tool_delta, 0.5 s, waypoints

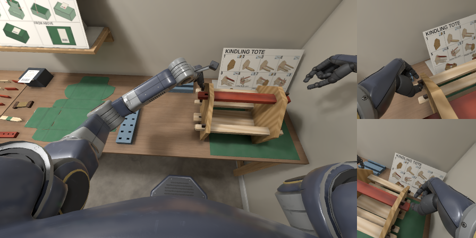R 465 335 340, -34 94 2, 7 0 100, 7, tips 15 31 125, 15 62 125, 6 44 74, -10 40 66, -21 39 59. L 116 465 465, 42 90 4, -7 8 -99, 7, tips 15 -31 124, 15 -63 125, 6 -43 74, -10 -40 66, -21 -39 59. Base. Head 4 60. Camera 1534, 0 87 50, 100 0 0

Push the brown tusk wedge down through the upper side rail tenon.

R500501501500500500499t500500500i500500500m500500500r500500500l501500499 L493509517500500500499t500500500i500499501m500500499r500500500l500500500 B500500500 E499500
